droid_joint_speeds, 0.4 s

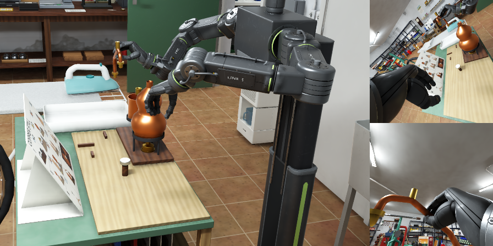R joints 41 69 -74 122 -64 -74 147, 535 -279 390, 98 16 -13, 18 -42 89, 9, tips 13 27 105, 17 49 105, 4 48 105, -10 47 102, -23 45 92. L joints 86 72 -83 104 109 -55 -29, 513 264 360, 5 -8 -100, -57 82 -9, 22, tips 13 -22 104, 18 -57 105, 3 -57 105, -11 -57 102, -23 -59 92. Torso joints 915. Base. Camera 870 1462 856, -31 -87 -39, -95 31 6

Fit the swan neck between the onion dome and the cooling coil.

[-0.95, 0.05, 0.50, 0.28, -0.58, -0.23, -0.02, 1.00, 0.000, 0.000, 0.000, 0.000, 0.000, 0.000, 0.000, 0.000, 0.000, 0.000, 0.000, 0.000, 0.000, 0.000, 0.000, 0.00, -0.01, 0.00, -0.01, 0.00, 0.00, 0.00, 0.73, 0.000, 0.000, 0.000, 0.000, 0.000, 0.000, 0.000, 0.000, 0.000, 0.000, 0.000, 0.000, 0.000, 0.000, 0.000, 0.000, 0.000, 0.000, 0.000]
